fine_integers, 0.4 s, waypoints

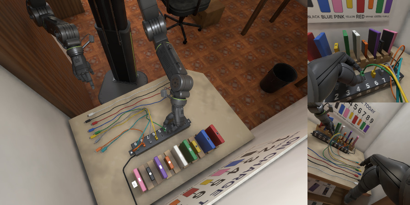R 408 81 142, 18 24 -96, 88 39 26, 60, tips 13 -11 103, 13 88 104, 5 36 63, -9 33 56, -18 33 50. L 561 432 87, 41 -50 -77, -77 -64 1, 4, tips 10 -28 104, 14 -51 106, 5 -38 53, -9 -36 47, -18 -35 43. Base. Camera 763 405 759, -42 -6 -90, -16 99 1
40752,8115,14171,16630,25979,4665,6007,1273,-1062,10321,1268,8759,10431,499,3650,6257,-864,3347,5585,-1797,3292,4985,56062,43171,8700,24512,-11441,8839,359,1004,-2811,10444,1379,-5109,10610,514,-3751,5267,-889,-3632,4723,-1842,-3493,4288,0,0,0

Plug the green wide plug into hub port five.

40758,8133,14160,16629,25984,4666,6034,1252,-1034,10330,1255,8906,10417,551,3678,6293,-872,3351,5586,-1768,3301,4979,57783,42632,7617,23480,-10841,10502,0,1284,-4149,10006,1523,-3805,10172,509,-3761,5305,-905,-3651,4705,-1813,-3492,4280,-2,-6,-4
